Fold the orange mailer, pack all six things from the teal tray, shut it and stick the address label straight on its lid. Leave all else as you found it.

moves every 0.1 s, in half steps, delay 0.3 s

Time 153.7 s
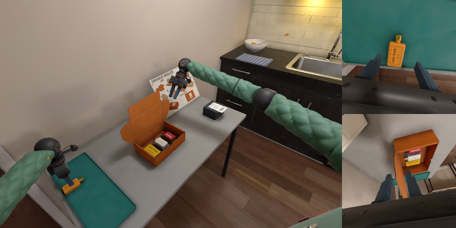C537 R494653488459579454575499434029e612623429 L366689371500600500568500427072e388608247

L502502499
L500538498
L499574498
L500576498
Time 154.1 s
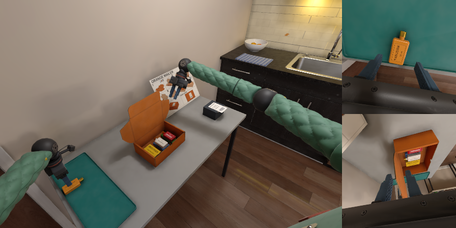C537 R495653488459579454575499434029e612623429 L365689370500600500570500428072e388609247

L502552500
L504524499
L505504497
hold
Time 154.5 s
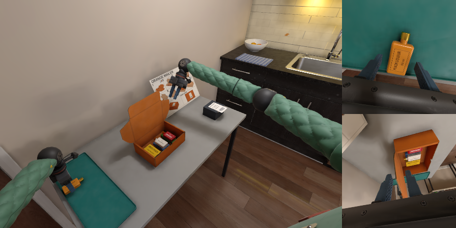C537 R494653488460579454575499434029e612623428 L364704370500600500570500428072e389614249

L502496499500502500460
L502496500500502500460
L502496500500500500460
L502496499500498500460
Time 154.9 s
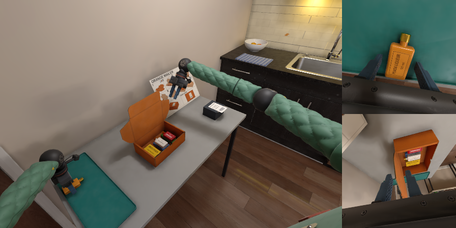C537 R495653488459579454575500434029e612623429 L365705370500600500569500428064e389614249

L502496499500500500490
L502496499500500500490
L502496499500500500490
hold
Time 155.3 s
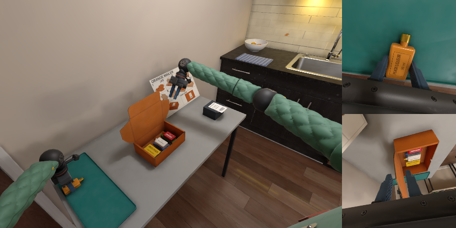C537 R494653488459579454575499434029e612623429 L365705370500600500569500428045e389614249

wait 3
L508440500500504500500e499484512
L522390503500512500500
L562396509501534502500
L605434516500560502500
L625462521500574502500
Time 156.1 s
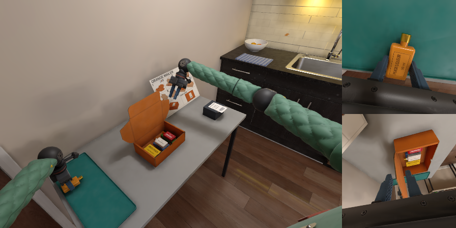C537 R494653488460579454575499434029e612623429 L365698371500600500568500426045e389613248

L630472524500578502500e500498541
L632476525500580502500e500494548
L634476523500580500500e501496554
L633476527500578500500
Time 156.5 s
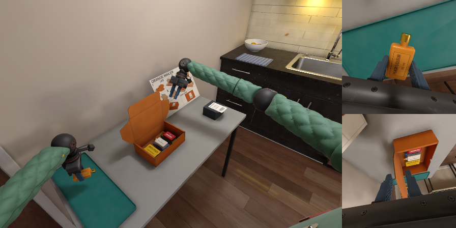C537 R495653488459579454575499434029e612623428 L388685374498600501528502404045e388609247

L630476533498572501500
L625480552498562500500
L617490568498548500500e513504613
L602496585499534498500e520506625
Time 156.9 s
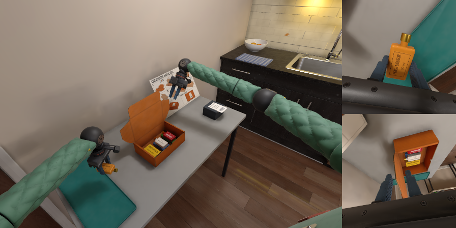C537 R494653488459579454575499434029e612624429 L419680380497600502463501407045e389607258

L591498597500522498500e529508633
L586502602500514498500
L587502606498512500500
L583500605498510500500
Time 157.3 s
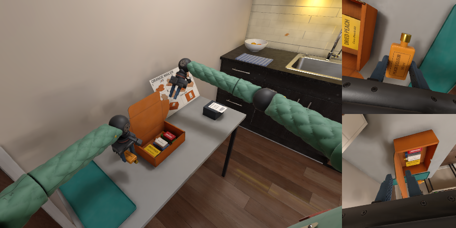C537 R494653488460579454575499434029e612623428 L442679398499600501439500421045e393607281

L579500598500508498500
L551498560502506499500
L518498519
hold
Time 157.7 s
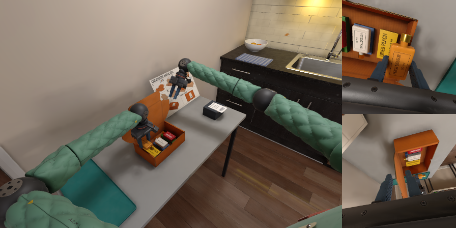C537 R494653488460579454575499434029e612623429 L460680421500600499433500426045e403610308

hold
L499532496e510518517
L500568498498498501500
L500578500
